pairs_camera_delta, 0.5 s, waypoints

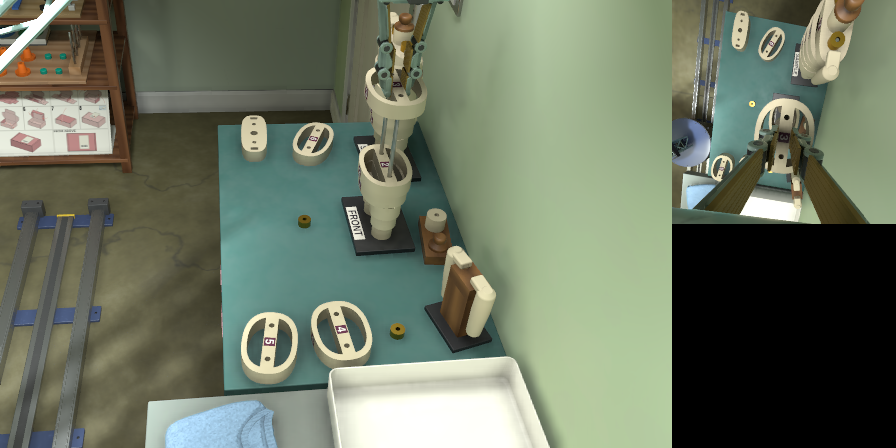R 106 -251 1298, -6 75 66, 98 -7 17, 21. Base. Camera 1010, 7 -75 -66

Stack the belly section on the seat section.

position x=-6 y=+71 z=+64 grip=-11 | base forward=+0 left=+0 turn_left=+0.0
